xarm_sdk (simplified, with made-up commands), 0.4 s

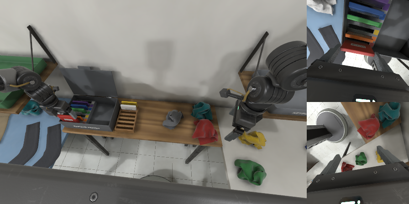R 380 -270 302, 0 0 -100, 94 -34 0, 110. L 439 530 130, 0 0 -100, 0 -100 0, 99. Base. Head 6 54. Camera 123 7 776, 58 6 -81, 10 -99 0
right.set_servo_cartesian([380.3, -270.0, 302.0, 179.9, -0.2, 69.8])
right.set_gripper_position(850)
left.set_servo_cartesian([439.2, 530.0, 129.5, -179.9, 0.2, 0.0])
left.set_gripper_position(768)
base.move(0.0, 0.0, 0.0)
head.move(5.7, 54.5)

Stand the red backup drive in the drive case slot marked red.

right.set_servo_cartesian([380.0, -269.8, 302.1, 179.9, -0.2, 69.8])
left.set_servo_cartesian([439.6, 530.3, 115.4, -179.9, 0.0, 0.0])
left.set_gripper_position(680)
